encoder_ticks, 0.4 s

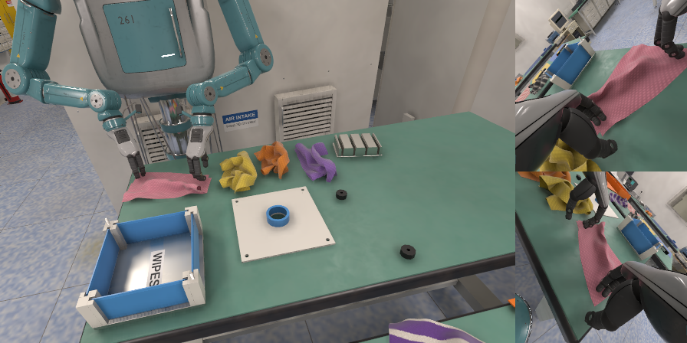R joints 14 35 -65 112 2 -64 51, 290 -108 18, -12 -5 -99, 93 36 -13, 40, tips 15 19 124, 21 74 125, 4 75 125. L joints 11 21 -45 100 7 -65 29, 364 97 22, -13 5 -99, -93 33 14, 40, tips 15 -19 124, 21 -74 126, 4 -74 125. Torso joints 436. Base. Camera 1102 175 503, -81 10 -57, 18 98 -8
2203,2451,1303,3320,2067,1325,2628,40,15,19,124,21,74,125,4,75,125,2168,2286,1532,3190,2123,1306,2379,40,15,-19,124,21,-74,126,4,-74,125,436,0,0,2048

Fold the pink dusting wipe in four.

2204,2451,1303,3319,2070,1325,2627,41,15,19,124,21,76,126,4,75,125,2167,2285,1532,3186,2121,1311,2379,40,15,-19,125,21,-74,125,4,-75,125,436,0,0,2048
